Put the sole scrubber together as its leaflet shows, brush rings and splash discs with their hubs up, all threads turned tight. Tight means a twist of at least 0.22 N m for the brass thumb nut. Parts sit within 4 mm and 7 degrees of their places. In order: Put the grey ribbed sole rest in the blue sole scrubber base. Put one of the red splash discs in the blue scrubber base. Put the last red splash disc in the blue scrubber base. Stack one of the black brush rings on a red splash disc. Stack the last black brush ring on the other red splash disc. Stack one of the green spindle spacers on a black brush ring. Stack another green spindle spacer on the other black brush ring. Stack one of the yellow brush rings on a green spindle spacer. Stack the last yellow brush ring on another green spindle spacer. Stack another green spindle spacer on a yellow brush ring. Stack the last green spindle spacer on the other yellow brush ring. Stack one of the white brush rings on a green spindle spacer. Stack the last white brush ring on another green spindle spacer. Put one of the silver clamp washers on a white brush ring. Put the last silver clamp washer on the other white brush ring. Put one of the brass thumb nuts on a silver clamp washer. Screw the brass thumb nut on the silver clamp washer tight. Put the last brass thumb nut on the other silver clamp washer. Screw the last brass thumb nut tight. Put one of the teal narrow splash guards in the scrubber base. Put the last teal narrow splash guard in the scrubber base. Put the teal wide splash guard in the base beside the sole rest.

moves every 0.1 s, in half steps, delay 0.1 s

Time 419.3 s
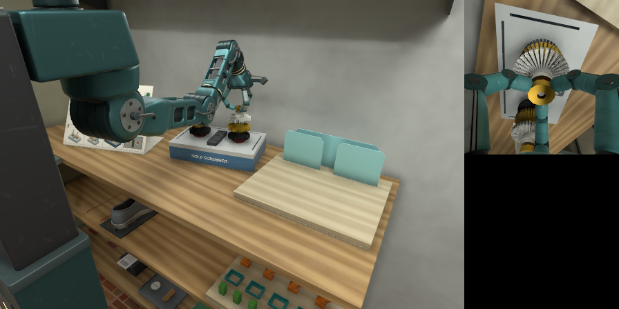C527 R512590521500600500437500423028t500478635i518511635m480512635e479567456

hold
R498500499498520499500i493496496
R498500499498554499500m507496496
R500502500500576500500t500505497i495497497
R500500500500582500500t500505498m507496497
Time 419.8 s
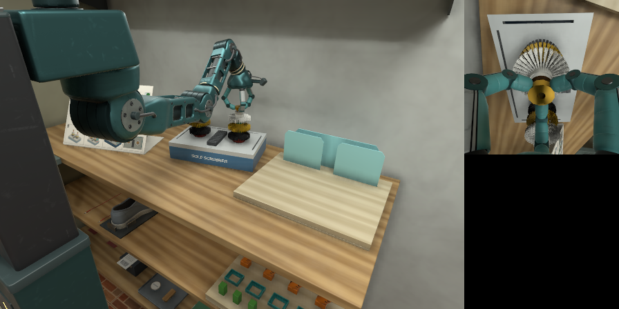C527 R512590521500600500414500449028t500478635i518511635m480512635e477564458

R500500500500578500500m506496497
R499500502501572498500i495497498
R499500502499562497500t500503499i497498499m504497498
R500500500498536499500t500501499i499499499m501499499
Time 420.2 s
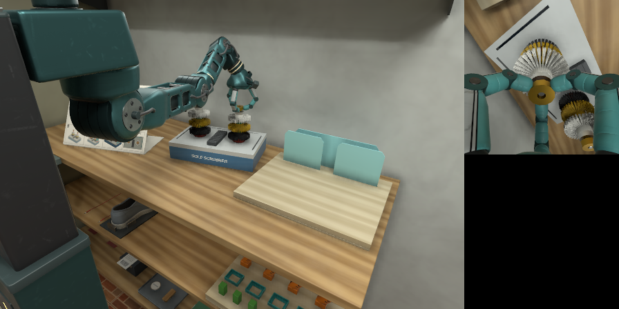C527 R512590521500600500400500501028t500478636i519511636m479512636e474550461

R500500500500508500500t500499500i500500499m499500500
R502502501500474500500t500499500i501501500
R501502503500446500500t500498500i502501500m499501500
R500500500500430500500t500497500i502501500m498501500
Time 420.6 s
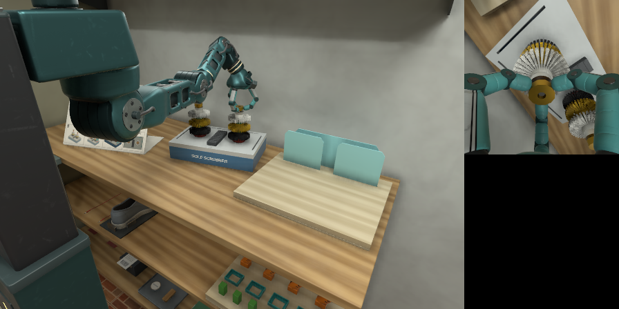C527 R512590521500600500401500485032t500476636i521512636m478513636e474556460

R500500500499422502500
R500500500499420502500m499500500
R503500499502418501500t500501501i500500501m500500501
R501500498502438501500t500504501i497498501m504498501
